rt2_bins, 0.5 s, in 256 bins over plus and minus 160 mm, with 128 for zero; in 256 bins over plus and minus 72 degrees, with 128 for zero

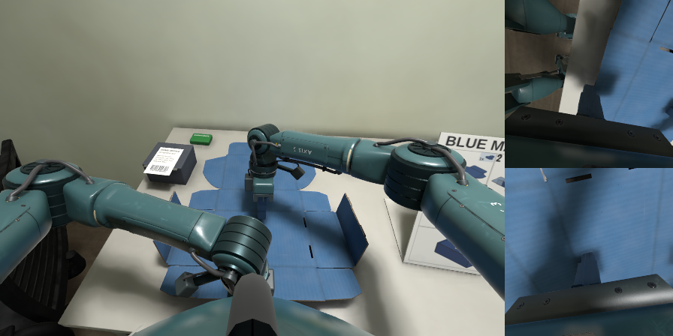R 468 -25 18, -33 1 -94, -94 2 33, 0. L 245 11 58, -1 -1 -100, 100 -3 -1, 0. Base. Head 0 44. Camera 110 0 534, 72 0 -69, 0 -100 0

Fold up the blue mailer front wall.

0 128 128 128 128 128 128 255 172 128 144 129 123 128 255 128 128 128 128 128
